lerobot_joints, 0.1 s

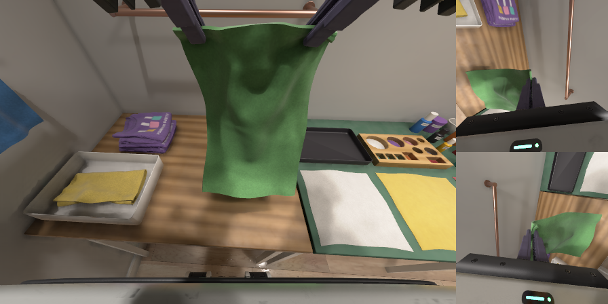R joints 124 40 -67 121 92 -102 -9, 421 -126 1223, 71 10 -70, -71 4 -71, 6. L joints 122 28 -67 114 88 -99 -9, 431 48 1223, 69 -18 -70, 71 -4 70, 3. Torso joints 316. Base. Head 0 50. Camera 147 0 1281, 64 0 -77, 0 -100 0
{"right_j1.pos": 124.5, "right_j2.pos": 40.5, "right_j3.pos": -67.4, "right_j4.pos": 120.6, "right_j5.pos": 92.0, "right_j6.pos": -102.0, "right_j7.pos": -9.0, "right_grip.pos": 5, "left_j1.pos": 122.1, "left_j2.pos": 28.4, "left_j3.pos": -67.4, "left_j4.pos": 114.4, "left_j5.pos": 87.8, "left_j6.pos": -99.5, "left_j7.pos": -8.8, "left_grip.pos": 2, "t1.pos": 316.0, "forward.pos": 0.0, "left.pos": 0.0, "turn_left.pos": 0.0, "pan.pos": 0.1, "tilt.pos": 50.0}

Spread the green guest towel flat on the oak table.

{"right_j1.pos": 124.7, "right_j2.pos": 40.4, "right_j3.pos": -67.2, "right_j4.pos": 120.3, "right_j5.pos": 92.7, "right_j6.pos": -102.3, "right_j7.pos": -8.9, "right_grip.pos": 6, "left_j1.pos": 122.7, "left_j2.pos": 28.6, "left_j3.pos": -67.6, "left_j4.pos": 114.0, "left_j5.pos": 89.0, "left_j6.pos": -99.3, "left_j7.pos": -9.0, "left_grip.pos": 0, "t1.pos": 315.3, "forward.pos": 0.0, "left.pos": 0.0, "turn_left.pos": 0.0, "pan.pos": 0.1, "tilt.pos": 49.9}
